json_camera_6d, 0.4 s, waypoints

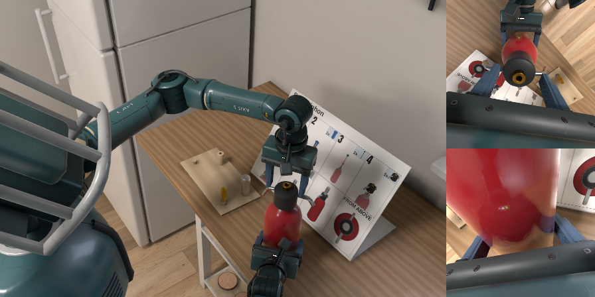R 151 239 1238, 26 -37 89, 96 18 -21, 91. L 144 86 1091, 1 75 66, -90 -28 33, 68. Base. Camera 1075, 0 -74 -67
{"right": {"position": [0.151, 0.239, 1.238], "rotation": [0.079, -0.910, -0.407, 0.962, 0.176, -0.207], "gripper": 0.091}, "left": {"position": [0.144, 0.086, 1.091], "rotation": [-0.430, 0.602, -0.673, -0.903, -0.280, 0.327], "gripper": 0.068}, "base": [0.000, 0.000, 0.000]}

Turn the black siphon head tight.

{"right": {"position": [0.151, 0.240, 1.238], "rotation": [0.078, -0.906, -0.416, 0.962, 0.177, -0.206], "gripper": 0.080}, "left": {"position": [0.144, 0.086, 1.090], "rotation": [0.493, 0.577, -0.651, -0.870, 0.328, -0.368], "gripper": 0.068}, "base": [0.000, 0.000, 0.000]}
